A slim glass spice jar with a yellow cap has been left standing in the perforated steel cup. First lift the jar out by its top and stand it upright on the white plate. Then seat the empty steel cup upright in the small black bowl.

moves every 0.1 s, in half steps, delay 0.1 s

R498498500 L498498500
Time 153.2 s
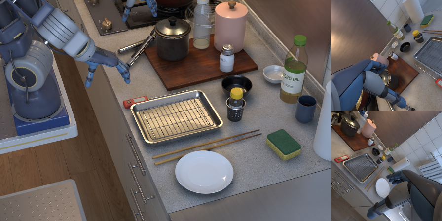C541 R461721540500600500595500532081t513490603i518589604m503590605r489590602e376650576 L479727630500600500406500467081t513510603i518411604m503411605r489410602e381647640

hold
Ri501500500r500491501
Rm501500500r500464495
Ri502500500m502500500r502446473
Rr502456456
Rr502479460
hold
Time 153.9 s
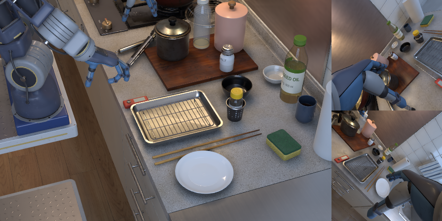C541 R461721540500600500595500532081t513490603i520589604m505590605r491537578e376650576 L479727630500600500406500467081t513510603i518411604m503411605r489410602e381647640

hold
R500500500t500501500i500499500m500499500r500501497
R513504507t500511501i500492501m500489500
R527508516t500509501r500500499
R546512526t500507501i500493501m500495500
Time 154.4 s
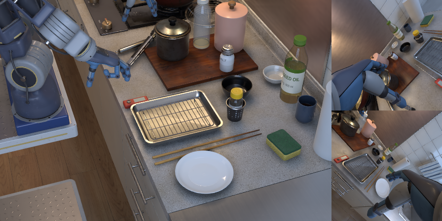C541 R462722541500600500595500532081t513492604i520586605m505587605r491534556e377650575 L479727630500600500406500467081t513510603i518411604m503411605r489410602e381647640

R563516533i500499500
R576520540t500508501i500496501m500497500r500500499
R584520543t500501500i500498500m500498500r501500500
R586522545t500508501i500496501m500495500r500500499
R584522545t500497499i500500499m500499500r500500501
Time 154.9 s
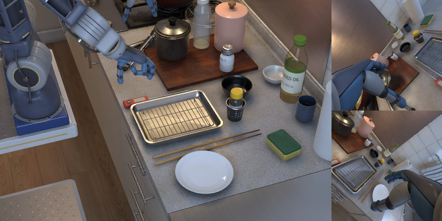C541 R481727550499600500595501532063t513503605i520578606m505579605r492534555e392647574 L479727630500600500406500467081t513510603i518411604m503411605r489410602e381647640

R584522545m500501500
R586520545m500501500
R584522545i500501500m500501500
R584522545
R584522545
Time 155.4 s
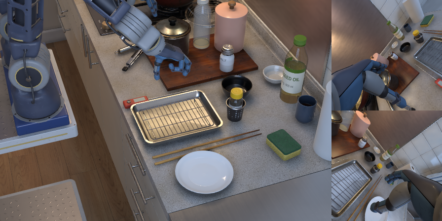C541 R506734563499600500595501533066t513500604i520578605m505578605r492534556e415648576 L479727630500600500406500467081t513510603i518411604m503411605r489410602e381647640

R584522545
R584524543
R584526543
R582530543
R580532543
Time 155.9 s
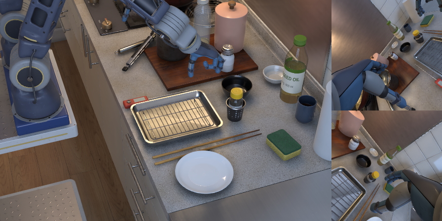C541 R530741575499600500595501532066t512500604i520579605m505579605r492534556e438655582 L479727630500600500406500467081t513510603i518411604m503411605r489410602e381647640

R580536541
R578542542
R565546537
R551546528
R531540515
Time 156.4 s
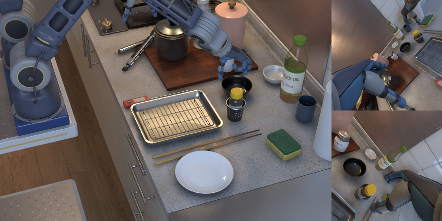C541 R552752587499600500595501533066t512500604i520579605m505579605r492534556e457668588 L479727630500600500406500467081t513510603i518411604m503411605r489410602e381647640

R512532505
R502516502
hold
hold
hold
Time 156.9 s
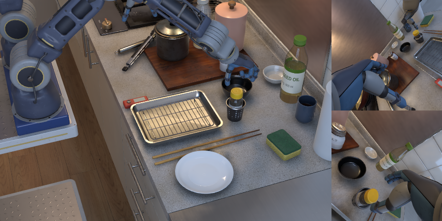C541 R557760589500600500595500532066t512500604i520579605m505579605r492534556e463673588 L479727630500600500406500467081t513510603i518411604m503411605r489410602e381647640

hold
hold
R496496498
R496494498
hold
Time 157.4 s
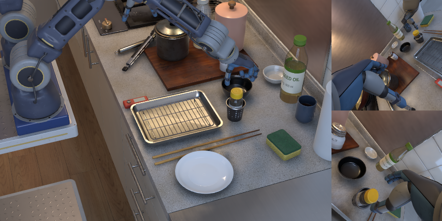C541 R556760589500600500595500532066t512500604i520579605m505579605r492534556e463673588 L479727630500600500406500467081t513510603i518411604m503411605r489410602e381647640

hold
hold
R494512501t500507500i500495500m500495500
R492526501
R492536501m500495500
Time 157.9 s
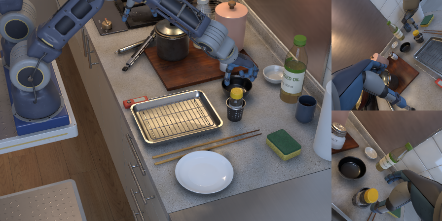C541 R556760589500600500595500532064t513501604i520578605m505578605r492534556e463673588 L479727630500600500406500467081t513510603i518411604m503411605r489410602e381647640

R494542499t500506500i500495500m500495500e516514495
R496538498t500506500i500495500m500495500
R498528500i500495500m500495500
R498512500t500505500i500495500m500495500
R496502500t500504500i500495500m500495500
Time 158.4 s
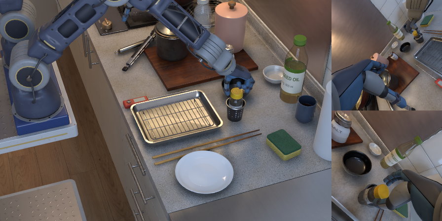C541 R555771589500600500595500532046t513511604i520570605m505569605r492534556e466676586 L479727630500600500406500467081t513510603i518411604m503411605r489410602e381647640

Rt500504500i500495500m500495500
Rt500504500i500495500m500495500
Rt500504500i500495500m500495500
Rt500499500i500495500m500499500
Ri500495500
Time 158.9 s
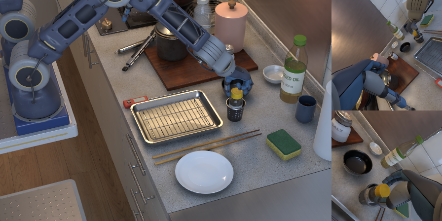C541 R555771589500600500595500532035t513515604i520562605m505563606r492534556e466676586 L479727630500600500406500467081t513510603i518411604m503411605r489410602e381647640

Rt500501500i500499500m500499499
Rt500506499i500499499m500497499r500500499
Rt501508499m500496499r500500497
Ri500498499
hold
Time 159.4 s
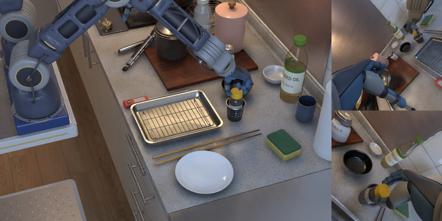C541 R555771589500600500595500532034t513515604i520560605m505562605r492534555e467676586 L479727630500600500406500467081t513510603i518411604m503411605r489410602e381647640

Rr500500498
Rr500500498
Rr500500498
Rr500501498
hold
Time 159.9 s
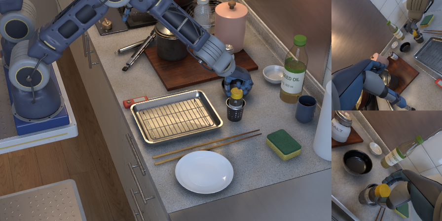C541 R555771589500600500595500532034t513515604i520560605m505562605r492534551e467676586 L479727630500600500406500467081t513510603i518411604m503411605r489410602e381647640

Rr500501498
hold
hold
hold
hold
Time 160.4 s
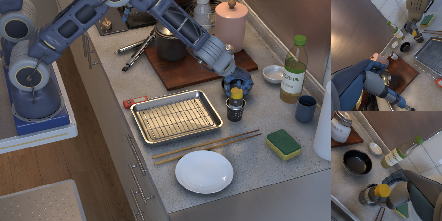C541 R555771589500600500595500532034t513515604i520560605m505562605r492535549e466676586 L479727630500600500406500467081t513510603i518411604m503411605r489410602e381647640

R498496500
R498492500
R498486500
R500482500
R500484500
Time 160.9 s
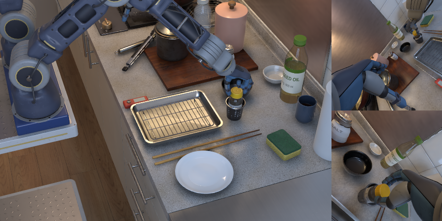C541 R555770589500600500595500532034t513515604i520560605m505562605r492535549e466676586 L479727630500600500406500467081t513510603i518411604m503411605r489410602e381647640

R498486498
hold
hold
hold
hold
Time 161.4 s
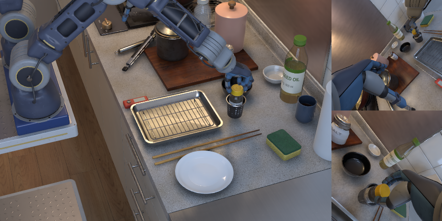C541 R555768589500600500595500532034t513515604i520560605m505562605r492535549e465675587 L479727630500600500406500467081t513510603i518411604m503411605r489410602e381647640

R498496500
hold
hold
hold
hold
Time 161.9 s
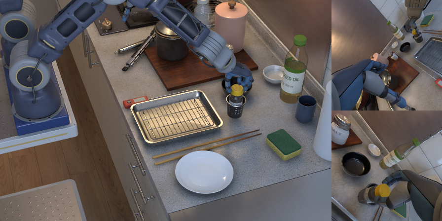C541 R555768589500600500595500532034t513515604i520560605m505562605r492535549e465675587 L479727630500600500406500467081t513510603i518411604m503411605r489410602e381647640

Rt499506499m500496499
hold
hold
hold
hold
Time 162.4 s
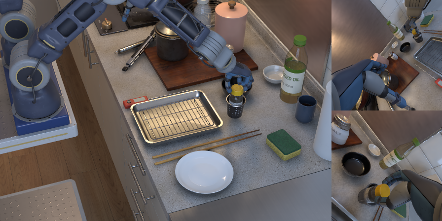C541 R555768589500600500595500532033t513515604i520560605m505562605r492535549e465675587 L479727630500600500406500467081t513510603i518411604m503411605r489410602e381647640

hold
hold
hold
hold
hold
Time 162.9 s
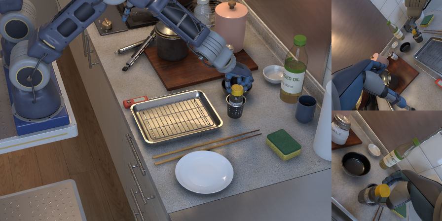C541 R555768589500600500595500532033t512515604i520560605m505562605r492535549e465675587 L479727630500600500406500467081t513510603i518411604m503411605r489410602e381647640

hold
hold
hold
hold
hold
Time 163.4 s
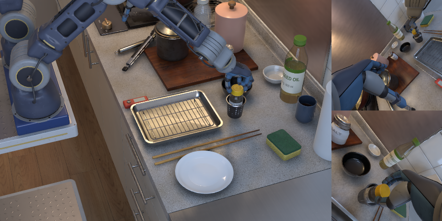C541 R555768589500600500595500532033t512515604i520560605m505562605r492535549e465675587 L479727630500600500406500467081t513510603i518411604m503411605r489410602e381647640

hold
hold
hold
hold
hold
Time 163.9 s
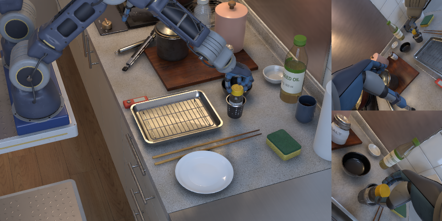C541 R555768589500600500595500532033t512515604i520560605m505562605r492535549e465675587 L479727630500600500406500467081t513510603i518411604m503411605r489410602e381647640

hold
hold
hold
hold
hold
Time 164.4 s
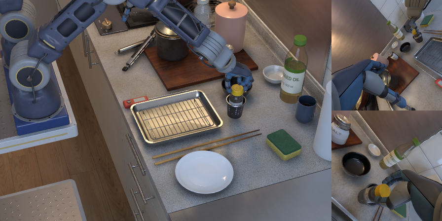C541 R555768589500600500595500532033t512515604i520560605m505562605r492535549e465675587 L479727630500600500406500467081t513510603i518411604m503411605r489410602e381647640

hold
hold
Rt501506500
hold
hold
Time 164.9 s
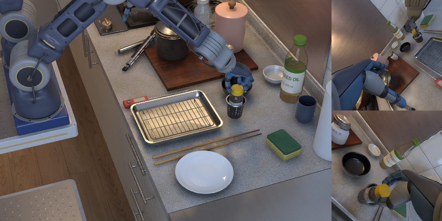C541 R555768589500600500595500532034t513515604i520560605m505562605r492535549e465675587 L479727630500600500406500467081t513510603i518411604m503411605r489410602e381647640

hold
hold
hold
hold
hold
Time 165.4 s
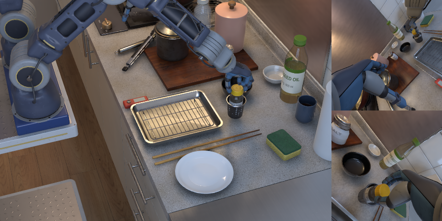C541 R555768589500600500595500532033t513515605i520560605m505562605r492535549e465675587 L479727630500600500406500467081t513510603i518411604m503411605r489410602e381647640

hold
hold
hold
hold
hold
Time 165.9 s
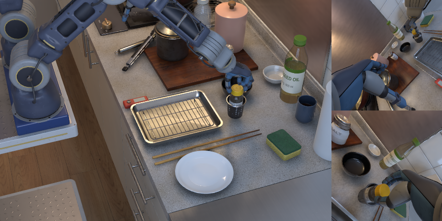C541 R555768589500600500595500532033t513515605i520560605m505562605r492535549e465675587 L479727630500600500406500467081t513510603i518411604m503411605r489410602e381647640

hold
hold
hold
hold
hold
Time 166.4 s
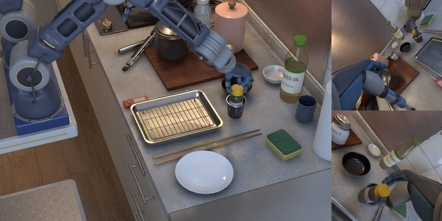C541 R555768589500600500595500532033t513515605i520560605m505562605r492535549e465675587 L479727630500600500406500467081t513510603i518411604m503411605r489410602e381647640

hold
hold
Rt499506499i499498500
hold
hold
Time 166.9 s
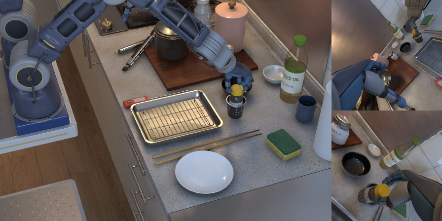C541 R555768589500600500595500532034t513515605i520560605m505562605r492535549e465675587 L479727630500600500406500467081t513510603i518411604m503411605r489410602e381647640

hold
hold
hold
hold
hold
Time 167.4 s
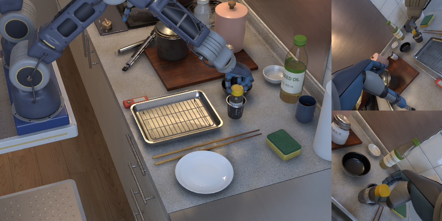C541 R555768589500600500595500532034t513515605i519560605m505562605r492535549e465675587 L479727630500600500406500467081t513510603i518411604m503411605r489410602e381647640

hold
hold
hold
hold
hold
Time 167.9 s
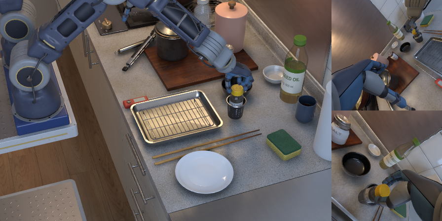C541 R555768589500600500595500532034t512515605i519560605m505562605r492535549e465675587 L479727630500600500406500467081t513510603i518411604m503411605r489410602e381647640

hold
hold
hold
hold
hold
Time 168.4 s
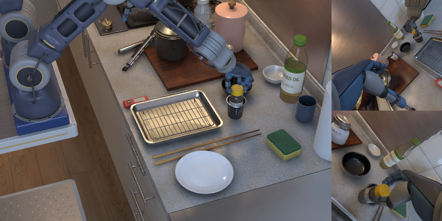C541 R555768589500600500595500532034t512515605i519560605m505562605r492535549e465675587 L479727630500600500406500467081t513510603i518411604m503411605r489410602e381647640

hold
hold
hold
hold
hold
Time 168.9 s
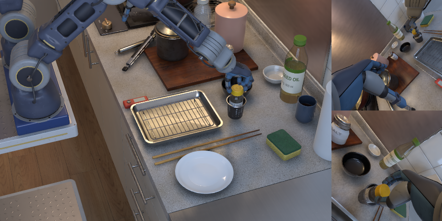C541 R555768589500600500595500532034t512515605i519560605m505562605r492535549e465675587 L479727630500600500406500467081t513510603i518411604m503411605r489410602e381647640

hold
hold
hold
hold
hold
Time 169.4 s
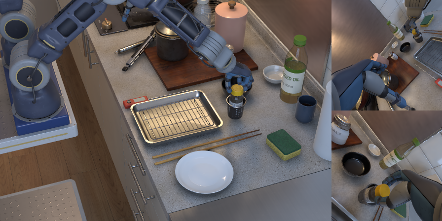C541 R555768589500600500595500532034t512515605i519560605m505562605r492535549e465675587 L479727630500600500406500467081t513510603i518411604m503411605r489410602e381647640

hold
hold
hold
hold
hold
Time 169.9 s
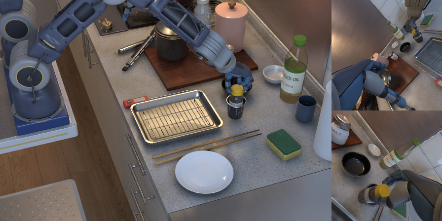C541 R555768589500600500595500532034t512515605i519560605m505562605r492535549e465675587 L479727630500600500406500467081t513510603i518411604m503411605r489410602e381647640

hold
hold
hold
hold
hold
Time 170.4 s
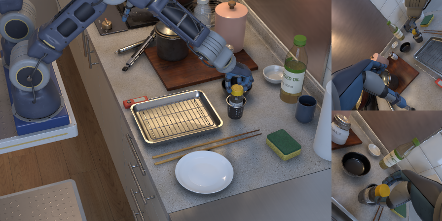C541 R555768589500600500595500532034t512515605i519560605m505562605r492535549e465675587 L479727630500600500406500467081t513510603i518411604m503411605r489410602e381647640

hold
hold
hold
hold
hold
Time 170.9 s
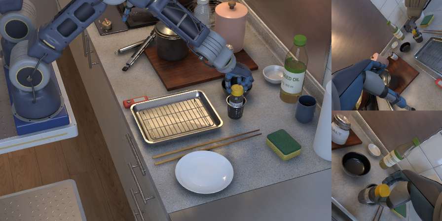C541 R555768589500600500595500532034t512515605i519560605m505562605r492535549e465675587 L479727630500600500406500467081t513510603i518411604m503411605r489410602e381647640

hold
hold
hold
hold
hold
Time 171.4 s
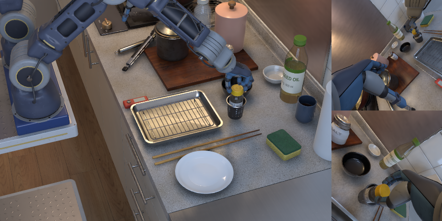C541 R555768589500600500595500532034t512515605i519560605m505562605r492535549e465675587 L479727630500600500406500467081t513510603i518411604m503411605r489410602e381647640

hold
hold
hold
hold
hold
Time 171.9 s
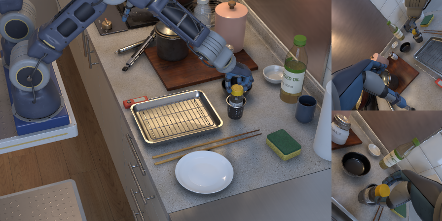C541 R555768589500600500595500532034t512515605i519560605m505562605r492535549e465675587 L479727630500600500406500467081t513510603i518411604m503411605r489410602e381647640

hold
hold
hold
hold
hold
